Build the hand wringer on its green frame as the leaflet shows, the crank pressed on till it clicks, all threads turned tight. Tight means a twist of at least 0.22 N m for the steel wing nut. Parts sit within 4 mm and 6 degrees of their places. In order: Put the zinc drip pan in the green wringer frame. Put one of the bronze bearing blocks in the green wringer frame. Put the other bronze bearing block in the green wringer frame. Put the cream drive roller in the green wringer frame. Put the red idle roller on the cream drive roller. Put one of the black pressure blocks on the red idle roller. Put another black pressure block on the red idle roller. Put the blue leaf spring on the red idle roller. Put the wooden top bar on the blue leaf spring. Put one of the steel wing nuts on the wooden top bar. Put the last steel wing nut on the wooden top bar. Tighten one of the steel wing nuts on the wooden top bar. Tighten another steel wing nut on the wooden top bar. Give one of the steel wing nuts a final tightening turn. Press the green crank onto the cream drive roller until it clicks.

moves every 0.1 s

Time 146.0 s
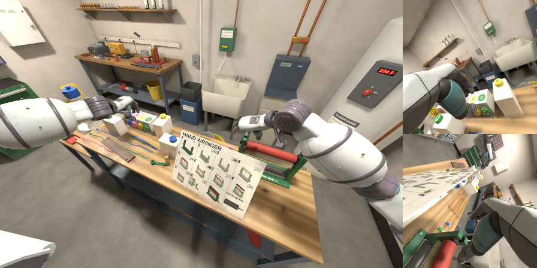C544 R558615372521588543410500544092t521496654i527622655m506595651e644603263 L401616413500593538500538407028t522466653i533418655m509418655e338553275

Ri506508498m503530503
Rm502512500
Rm501505500
R502500499t500507502i501496501m500497501
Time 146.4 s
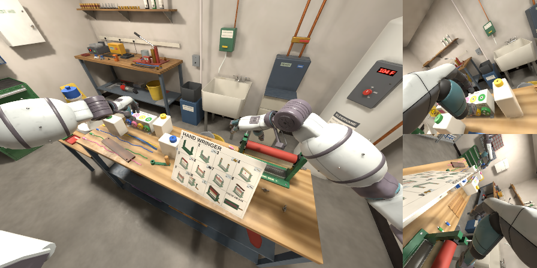C544 R558615372521588543410500544119t521486652i533629654m509629655e644603263 L401616413500593538500538407028t522466653i533418655m509418655e338553275

R512498493501504502500t500511502i501492501m500491500
R524496487502509504500t500514502i500489501m500488500
R534495482502513506500t500512500i500489500m500489500
R541495479502516507500t500510500i500490500m500490500
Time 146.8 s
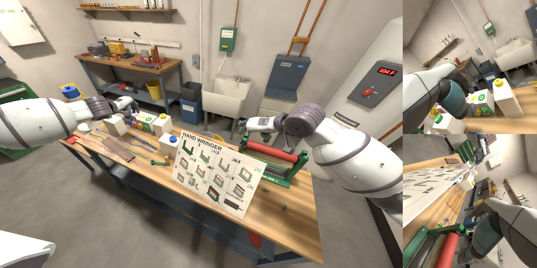C544 R568614367521588543416494554096t521501654i534617655m509617655e651601252 L401616413500593537500537407028t522466653i533418655m509418655e338553274

R544496479503516507500t500509500i500490500m500490500
R544498480503516507500t500509500i500490500m500489500
R544499480502517507500t500510500i500489500m500489500
R544501481502517507500t500509500i500489500m500489500
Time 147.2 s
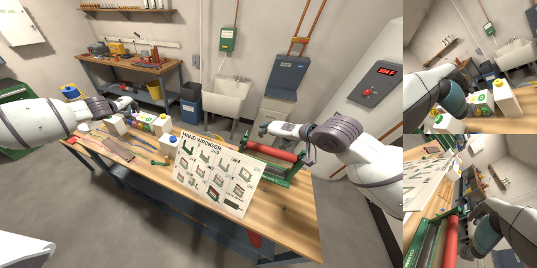C544 R587613358521589541433483572071t521512654i534604655m509603655e660594231 L401616413500593538500538407028t522466653i533418655m509418655e338553274

R545502482502516507500t500509500i500489500m500489500
R545502482502516507500t500509500i500489500m500489500
R542503484502516506500t500509500i500489500m500489500e514462461
R538504486502514505500t500509500i500494500m500494500e513457468
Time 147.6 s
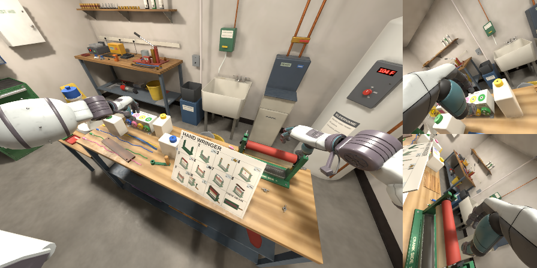C543 R606614351521590538455474585046t521523654i534590655m509590655e667580212 L401616413500593538500538407028t522466653i533418655m509418655e338553275

R532503488502512504500t500509500i500494500m500494500
R524504491501509503500t501503499i500497499m500497499
R519502494501507502500t501511497i499491498m500492498
R517503495500506502500t500502500i500499500m500499500
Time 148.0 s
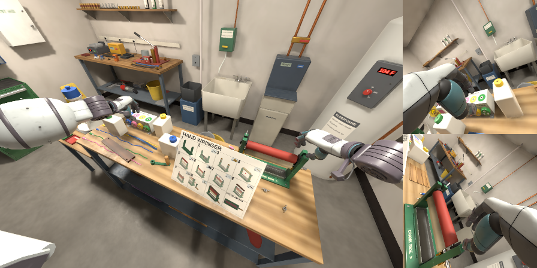C544 R617614347521590537469470590031t522532653i533583654m509583654e670566203 L401615412500593538500538407028t522466653i533418655m509418655e338553274

R516504494500506502500t500505499i500498500m500498499
R517503494501506503500t499496501i501503501m500503501e499495488 L500501500
R520505492501507503500t500498501e494520479 L499505501498502501500
R524507490501509503500e488540475 L498510502497505501500
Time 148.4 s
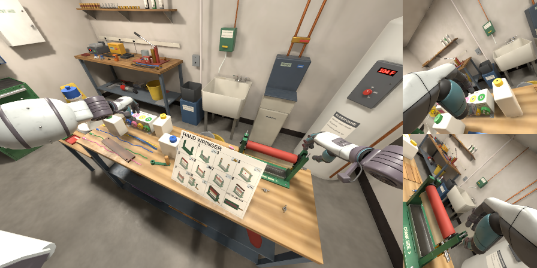C544 R625616344521591536479468592030t521533653i534583654m509583654e670565197 L400617413499593536498536407028t522466653i533418655m509418655e338554275

R527508490501510503500 L497512503496506501500
R530512488502512504500 L495517504494508501500
R535519483502514506500 L494526505492512502500
R537526479501516507500 L492534507490514502500
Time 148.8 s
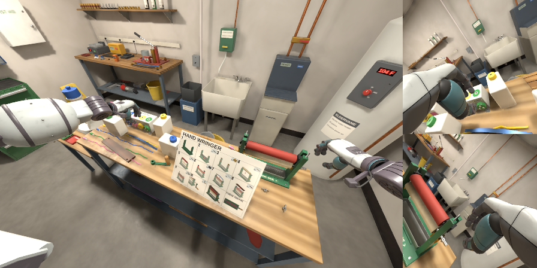C543 R638622339520592535498465594031t522532654i534583655m509584654e663583185 L399625414502596528485528405028t522466653i533418655m509418655e339554278

R537529478501517506500 L490536508490515502500
R535532478502516506500 L489540509491515503500
R533534478502516506500e471537476 L489546509491515503500
R532535479501516505500 L489549509491513502500
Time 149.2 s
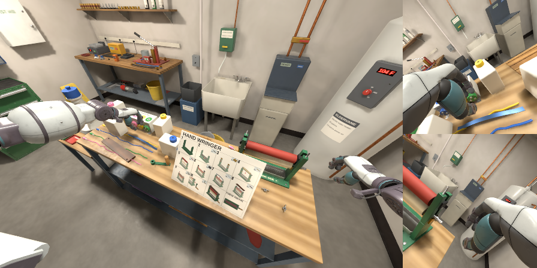C543 R654636328518593532524464590031t522532654i534583655m509584654e651600173 L394643417503599513464513408028t522466653i533418655m509418655e344558287

R531535480501515505500 L489550509492511501500
R527531481501513505500 L490545508495508501500
R520525484501510504500 L492536506497506501500e514516516
R513516490501507502500 L494523503498504501500
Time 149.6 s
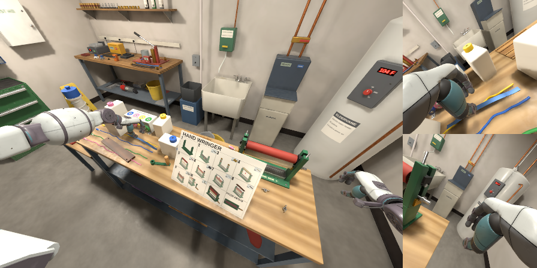C544 R666649320517594530544466583031t522532654i534583655m509584654e640611166 L389662420502600504452504413028t522466653i533418655m509418655e351566295

L497509502
R501502499
hold
hold
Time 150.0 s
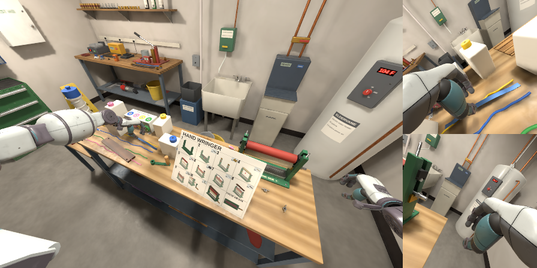C544 R667651319517594530546465582031t522532654i534583655m509584654e638613166 L388665420502600503450503413028t522466653i533418655m509418655e352568297

hold
hold
hold
L499500500
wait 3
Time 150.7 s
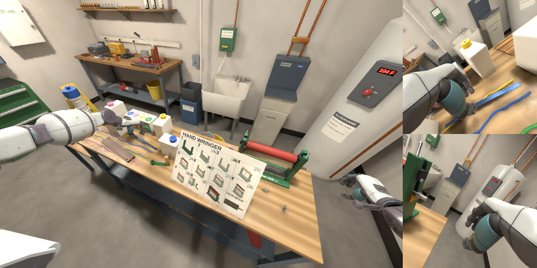C544 R667651319517594530546465582031t522532654i534583655m509584654e638613166 L388664420502600503450503413028t522466653i533418655m509418655e352568296

L501511497500499500500
L501521495500498500500
L501524495
L500518498
